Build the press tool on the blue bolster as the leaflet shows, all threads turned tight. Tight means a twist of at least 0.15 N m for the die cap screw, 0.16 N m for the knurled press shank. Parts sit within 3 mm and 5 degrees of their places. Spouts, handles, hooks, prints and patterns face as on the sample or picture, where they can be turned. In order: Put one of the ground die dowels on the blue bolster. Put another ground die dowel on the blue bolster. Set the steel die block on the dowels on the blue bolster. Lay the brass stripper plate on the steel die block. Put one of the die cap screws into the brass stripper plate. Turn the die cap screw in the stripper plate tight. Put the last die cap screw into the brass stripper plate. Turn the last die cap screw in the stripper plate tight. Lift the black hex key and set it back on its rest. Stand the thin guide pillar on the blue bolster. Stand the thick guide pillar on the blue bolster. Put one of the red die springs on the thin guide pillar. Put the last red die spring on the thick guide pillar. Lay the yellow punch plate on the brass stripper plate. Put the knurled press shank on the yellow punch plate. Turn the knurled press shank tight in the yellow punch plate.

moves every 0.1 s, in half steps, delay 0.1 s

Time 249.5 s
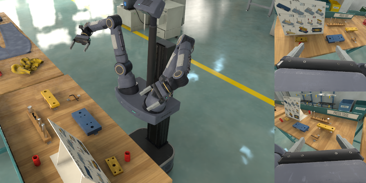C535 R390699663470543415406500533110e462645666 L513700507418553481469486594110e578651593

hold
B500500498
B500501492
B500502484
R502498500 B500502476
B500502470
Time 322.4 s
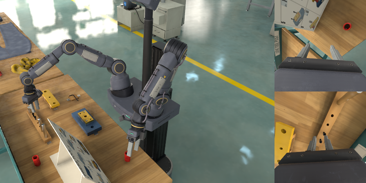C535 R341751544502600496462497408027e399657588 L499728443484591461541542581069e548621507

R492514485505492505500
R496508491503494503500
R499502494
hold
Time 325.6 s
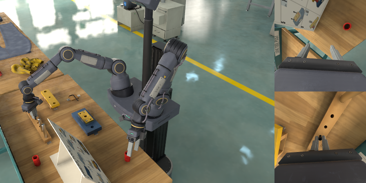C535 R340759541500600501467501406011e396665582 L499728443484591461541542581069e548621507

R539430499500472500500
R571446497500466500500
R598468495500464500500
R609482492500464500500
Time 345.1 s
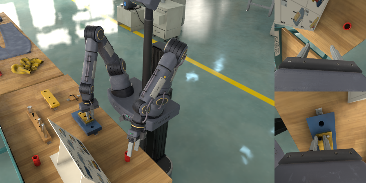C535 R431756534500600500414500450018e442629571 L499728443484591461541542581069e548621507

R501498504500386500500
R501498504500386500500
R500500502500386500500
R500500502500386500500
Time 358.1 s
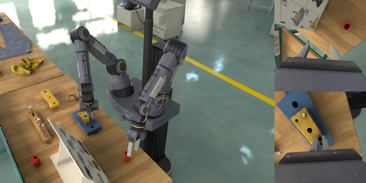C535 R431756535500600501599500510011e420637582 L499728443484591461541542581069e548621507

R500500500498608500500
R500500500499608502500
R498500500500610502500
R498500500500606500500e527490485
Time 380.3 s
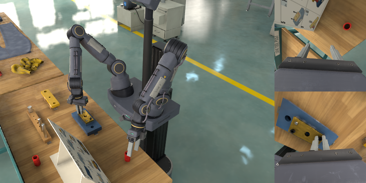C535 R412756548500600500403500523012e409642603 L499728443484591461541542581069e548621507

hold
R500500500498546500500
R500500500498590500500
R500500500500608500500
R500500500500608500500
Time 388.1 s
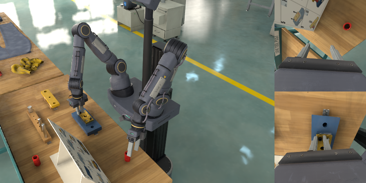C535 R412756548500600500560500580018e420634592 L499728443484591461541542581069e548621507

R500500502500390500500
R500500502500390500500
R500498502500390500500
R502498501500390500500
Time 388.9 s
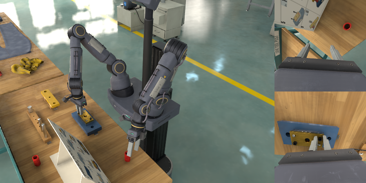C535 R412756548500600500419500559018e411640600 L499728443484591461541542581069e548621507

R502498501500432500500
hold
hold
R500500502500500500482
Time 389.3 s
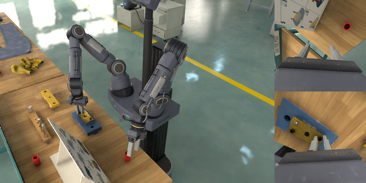C535 R412756548500600500402500522018e409642603 L499728443484591461541542581069e548621507

hold
hold
hold
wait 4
R500498502500546500500
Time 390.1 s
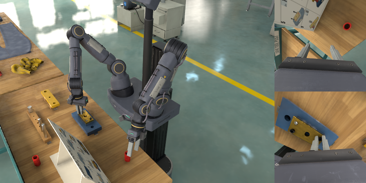C535 R412756548500600500402500522012e409642603 L499728443484591461541542581069e548621507

R500498502500590500500
R500498502500610500500
R500498502500610500500
R500498502500610500500
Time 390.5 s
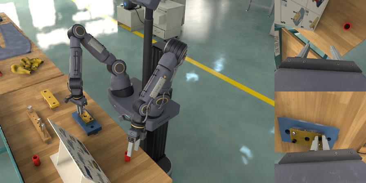C535 R412756548500600500419500559012e411640600 L499728443484591461541542581069e548621507

R500498502500610500500
R500500502500612500500
R500500502500610500500
R500500502500610500500
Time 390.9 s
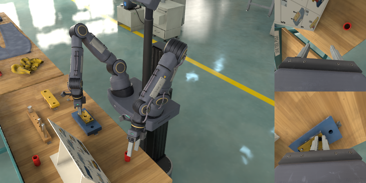C535 R412756548500600500487500599012e415637596 L499728443484591461541542581069e548621507

R500500502500612500500
R500500502500610500500
R500500502500612500500
R500500502500612500500
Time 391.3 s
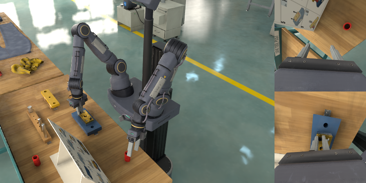C535 R412756548500600500569500572012e420634592 L499728443484591461541542581069e548621507

R500500502500612500500
R500500502500612500500
R500500502500612500500
R500500502500610500500
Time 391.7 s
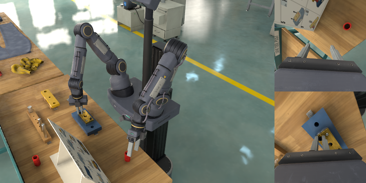C535 R412756548500600500600500509012e425631587 L499728443484591461541542581069e548621507

R500500502500610500500
R500500502500610500500
R500500502500610500500
R500500502500610500500
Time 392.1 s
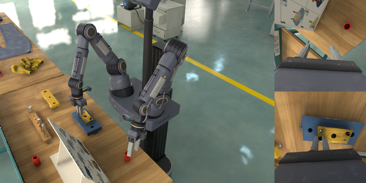C535 R412756548500600500575500434012e431630582 L499728443484591461541542581069e548621507

R500500502500610500500
R500500502500608500500
R500500502500610500500
R500500502500610500500
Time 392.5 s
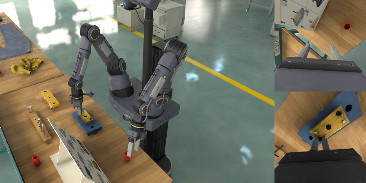C535 R412756548500600500495500400012e437629576 L499728443484591461541542581069e548621507

R500500502500612500500
R500500502500610500500
R500502502500610500500
R500502502500608500500
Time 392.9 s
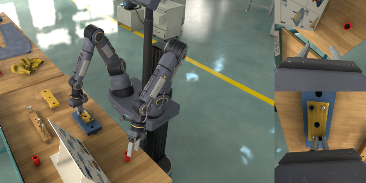C535 R412756548500600500424500435012e443629569 L499728443484591461541542581069e548621507

R500502502500610500500
R502502501500612500500
R502502501502612500500
R502502501502610500500
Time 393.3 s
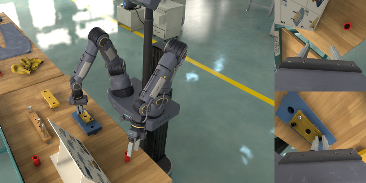C535 R412756548500600499400500510012e451631562 L499728443484591461541542581069e548621507

R500502502500610500500
R500502502500608500500
R500502502500604500510
R500502502500566500506
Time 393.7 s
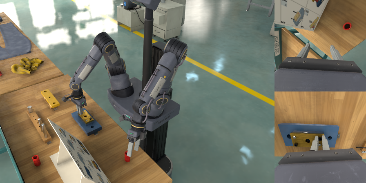C535 R412756548500600500438500578012e459636553 L499728443484591461541542581069e548621507

hold
R501502504
hold
hold
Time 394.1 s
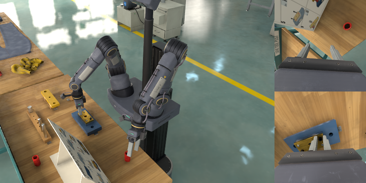C535 R412756547500600500463500593018e462638550 L499728443484591461541542581069e548621507

hold
hold
R503502503500452500500
R503502503500406500500
R503502503500388500500
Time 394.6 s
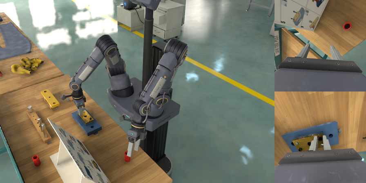C535 R412756547500600500444500583018e461637551 L499728443484591461541542581069e548621507

R501502504500386500500
R501502504500386500500
R501502506500384500500
R501502506500386500500
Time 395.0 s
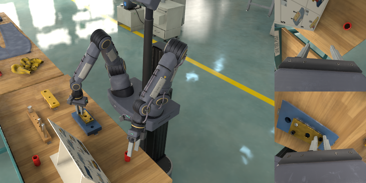C535 R412756547500600500401500516018e453632560 L499728443484591461541542581069e548621507

R499502506500384500500
R499502502500384500500
R499502502500386500500
R500502500500386500500
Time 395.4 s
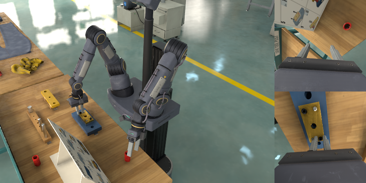C535 R412756548500600500422500438018e445630567 L499728443484591461541542581069e548621507

R502502501500386500500
R502502501500386500500
R503502503500384500500
R501502504500388500500
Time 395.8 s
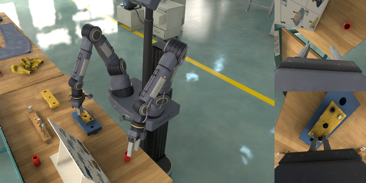C535 R412756547500600500493500400018e438629574 L499728443484591461541542581069e548621507

R501502504500388500500
R499502502500388500500
R499502502500388500500
R499502502500386500500
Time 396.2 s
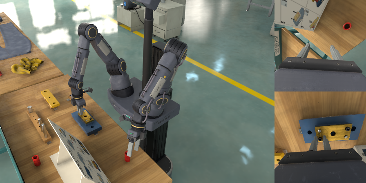C535 R413756548500600500560500420018e432629581 L499728443484591461541542581069e548621507

R500502502500386500500
R500502502500386500500
R500502502500386500500
R500502502500386500500
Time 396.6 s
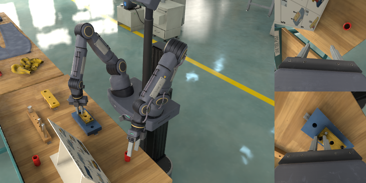C535 R412756548500600500600500501018e426631587 L499728443484591461541542581069e548621507

R501502504500388500500
R502502501500388500500
R500502502500394500500
R500502502500430500500
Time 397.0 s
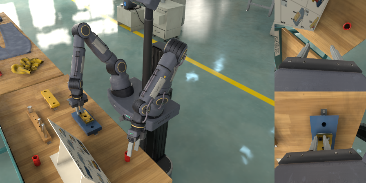C535 R412756547500600500567500574018e420634592 L499728443484591461541542581069e548621507

R500502502500476500482
hold
hold
hold
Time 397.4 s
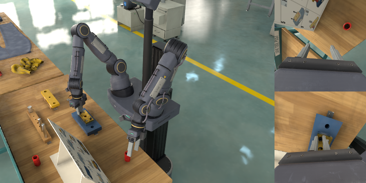C535 R412756548500600500551500586012e418635593 L499728443484591461541542581069e548621507

hold
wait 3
R500502502500544500500
R500502502500588500500
R500502502500610500500
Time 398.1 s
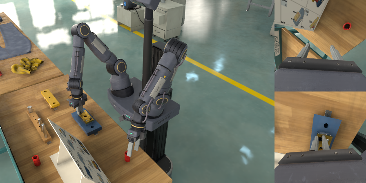C535 R412756548500600500566500575012e419634593 L499728443484591461541542581069e548621507

R500502502500612500500
R500502502500610500500
R500502502500610500500
R500502502500612500500
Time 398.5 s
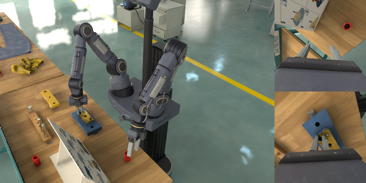C535 R412756548500600500600500506012e424632589 L499728443484591461541542581069e548621507

R500502502500610500500
R500502502500610500500
R500502502500610500500
R500504502500612500500
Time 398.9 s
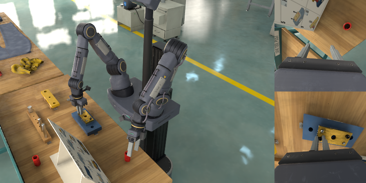C535 R412756548500600500576500434012e429630583 L499728443484591461541542581069e548621507

R500504502500612500500
R500504502500610500500
R500504502500612500500
R500504502500612500500
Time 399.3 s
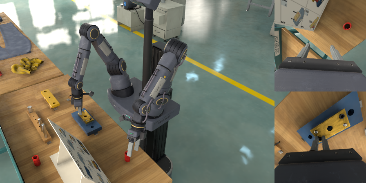C535 R412756548500600500507500400012e435629578 L499728443484591461541542581069e548621507

R500504502500612500500
R500504502500612500500
R500504502500612500500
R500504502500608500500
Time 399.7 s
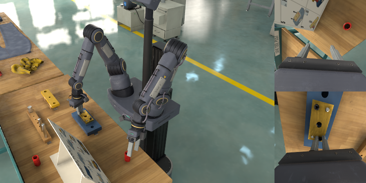C535 R412756547500600500435500424012e441629571 L499728443484591461541542581069e548621507

R500504502500612500500
R500504502500612500500
R500504502500612500500
R500504502500610500500
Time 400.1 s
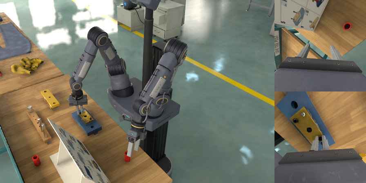C535 R412756547500600500400500493012e448630564 L499728443484591461541542581069e548621507

R500504502500610500500
R501504504500612500500
R502504501500610500500
R502504501500612500500
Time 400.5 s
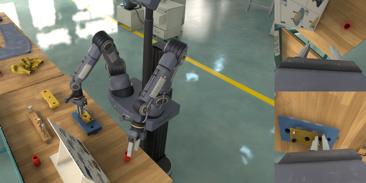C535 R412756548500600500424500565012e456634557 L499728443484591461541542581069e548621507

R502504501500604500500e544536452
R502504501500568500500
hold
R502504501500508500500
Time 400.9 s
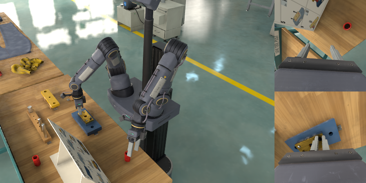C535 R412756548500600500471500596011e464639549 L499728443484591461541542581069e548621507

hold
hold
R502504501500502500510
R502504501500502500507
hold
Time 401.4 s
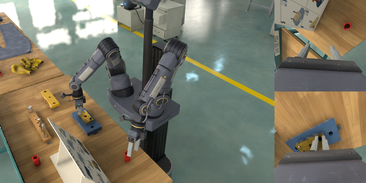C535 R412756548500600500473500596011e464639548 L499728443484591461541542581069e548621507

hold
hold
hold
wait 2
R502504500500456500500
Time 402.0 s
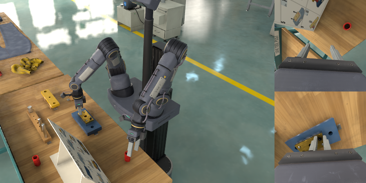C535 R412756548500600500473500596018e464639548 L499728443484591461541542581069e548621507

R502502500500410500500
R502502501500388500500
R503500505500388500500
R503498505500386500500
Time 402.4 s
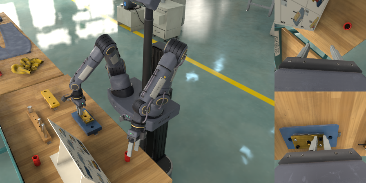C535 R412756547500600500430500571019e460636553 L499728443484591461541542581069e548621507

R501498504500386500500
R500496500500390500500
R500496500500388500500
R500496502500386500500
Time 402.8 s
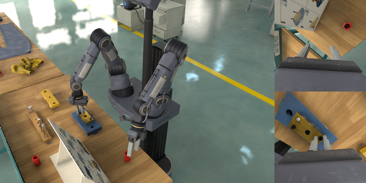C535 R412756548500600500400500498018e452631562 L499728443484591461541542581069e548621507

R499496502500390500500
R500496502500388500500
R500496502500388500500
R500496502500390500500
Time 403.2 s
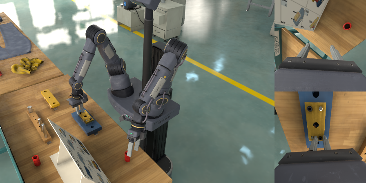C535 R412756548500600500434500425018e445629569 L499728443484591461541542581069e548621507

R500496502500390498500
R500496502500390498500
R500496502500388500500
R500496502500388500500
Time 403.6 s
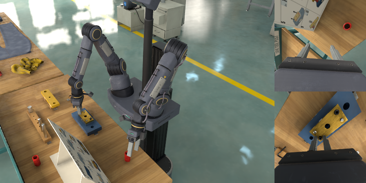C535 R412755548500600500508500400018e438628577 L499728443484591461541542581069e548621507

R500496502500390500500
R500496502500390500500
R500496502500390500500
R500496502500388500500
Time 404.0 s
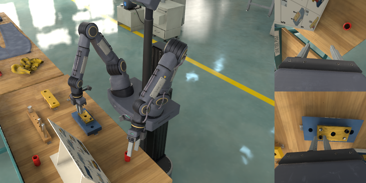C535 R412754548500600500578500437018e432629583 L499728443484591461541542581069e548621507

R500496502500386500500
R502496501500388500500
R502494501500396500500
R500478502497432503500
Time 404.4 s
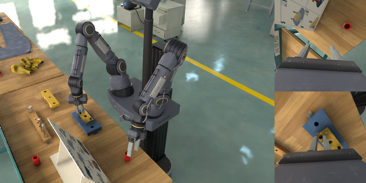C535 R412754548500600500600500504018e426630589 L499728443484591461541542581069e548621507

R495462505491472506497
R475466525483488508500
R456488548480490509500
R440510564478490510500
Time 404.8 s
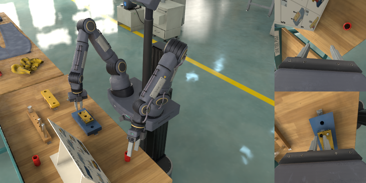C535 R410748549497600493589506545018e428628599 L499728443484591461541542581069e548621507

R437520569478492512500
R444522567480492511500
R459520561482492509500
R467520560483492508500
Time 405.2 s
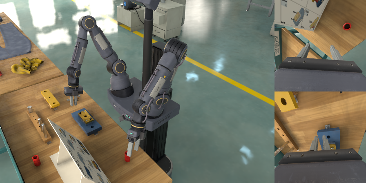C535 R398751562490597478585520549015e426629612 L499728443484591461541542581069e548621507

R478518555485494508500
R488516552487494507500
R492514551487494507500
R496514552487494505500
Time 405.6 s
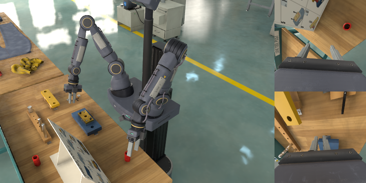C535 R393755574486593467581530550015e424633625 L499728443484591461541542581069e548621507

R501516555487494505500
R506516556487494507500
R508514556487494507500
R510514559487494507500
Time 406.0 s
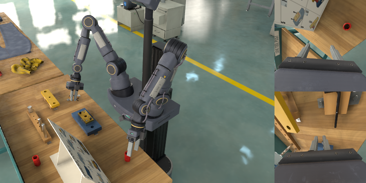C535 R393758584484589458577538551015e425640644 L499728443484591461541542581069e548621507

R514516567485494508500
R513516563485494508500
R510512551489496505500
R508508533493498504500
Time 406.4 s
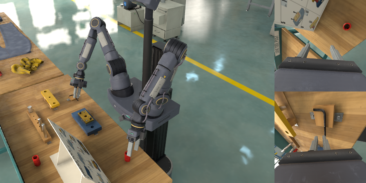C535 R395761597482584448572547550015e435651665 L499728443484591461541542581069e548621507

R507504519
R505502511498500500500
hold
R502500501500500500500
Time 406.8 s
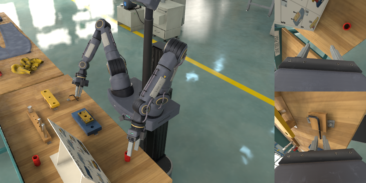C535 R396763602481581445571550550015e442656672 L499728443484591461541542581069e548621507

hold
hold
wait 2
R501498498
hold
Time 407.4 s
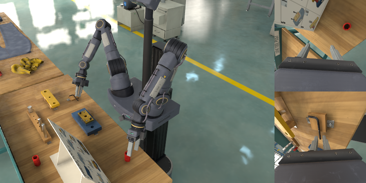C535 R396763602481581445571550550015e442656672 L499728443484591461541542581069e548621507

hold
R501502498
R500510492
R496518484
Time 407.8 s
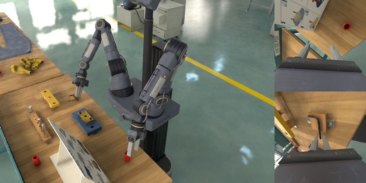C535 R396763601481581445571550550015e441656672 L499728443484591461541542581069e548621507

R496520484
R497518486
R498514490
R499508494
